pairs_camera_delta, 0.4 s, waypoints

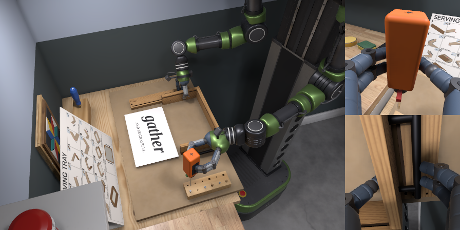R 50 -112 1458, 1 63 77, -28 -74 61, 44, tips 0 -30 145, 12 31 146, -12 32 146. L 70 159 960, -74 61 -29, -66 -55 52, 35, tips 0 28 145, 12 -25 145, -12 -25 145. Base. Camera 1951, -3 -64 -77

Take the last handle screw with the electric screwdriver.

R: position x=+2 y=+4 z=+4 rotation rx=-0.3 ry=+0.3 rz=-0.2 grip=-15 thumb thumb_x=+0 thumb_y=+27 thumb_z=-9 index index_x=+0 index_y=-25 index_z=-7 middle middle_x=+0 middle_y=-26 middle_z=-7 | L: position x=+0 y=+12 z=+13 rotation rx=-0.1 ry=+0.0 rz=+0.0 grip=-14 thumb thumb_x=+0 thumb_y=-38 thumb_z=-18 index index_x=+0 index_y=+27 index_z=-10 middle middle_x=+0 middle_y=+30 middle_z=-13 | base forward=+0 left=+0 turn_left=+0.0
